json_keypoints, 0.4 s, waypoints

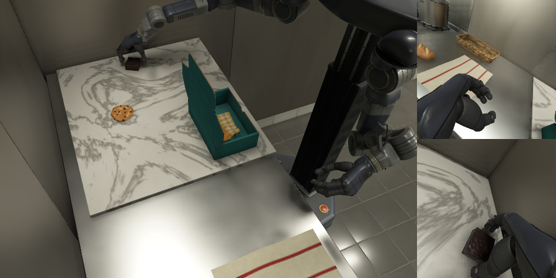R 538 -612 32, 2 -1 -100, 75 -66 2, 82, tips 15 -2 124, 24 95 125, 6 95 125, -10 40 66, -21 39 60. L 389 300 171, 45 -70 -56, -81 -59 9, 23, tips 15 -28 124, 24 -66 125, 6 -66 125, -10 -41 66, -22 -39 60. Base. Camera 952 569 986, -36 -52 -77, -84 55 2
{"right": {"points": [536.1, -610.7, 152.4, 500.1, -578.5, 31.4, 576.7, -645.1, 33.5], "thumb": [14.9, -1.6, 124.3], "index": [23.8, 94.8, 125.5], "middle": [6.3, 95.0, 125.4], "ring": [-9.6, 40.4, 66.2], "little": [-21.3, 39.5, 59.6]}, "left": {"points": [335.0, 383.9, 237.6, 371.6, 287.7, 172.4, 405.9, 312.6, 168.7], "thumb": [15.2, -28.2, 124.2], "index": [23.8, -65.6, 125.2], "middle": [6.2, -65.8, 125.2], "ring": [-9.9, -40.5, 65.7], "little": [-21.5, -38.8, 59.6]}, "base": [0.0, 0.0, 0.000]}

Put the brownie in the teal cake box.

{"right": {"points": [536.0, -611.0, 136.3, 499.9, -579.0, 15.2, 576.9, -645.3, 17.4], "index": [23.8, 94.2, 125.4], "middle": [6.2, 94.3, 125.3], "ring": [-9.6, 40.4, 66.3], "little": [-20.8, 39.4, 59.0]}, "left": {"points": [334.9, 383.7, 237.7, 371.4, 287.3, 172.5, 406.0, 312.4, 168.8], "thumb": [15.1, -27.7, 124.2], "index": [24.0, -66.1, 125.5], "middle": [6.2, -65.7, 125.1], "ring": [-9.9, -40.6, 65.8], "little": [-21.0, -39.6, 59.0]}, "base": [0.0, 0.2, 0.000]}
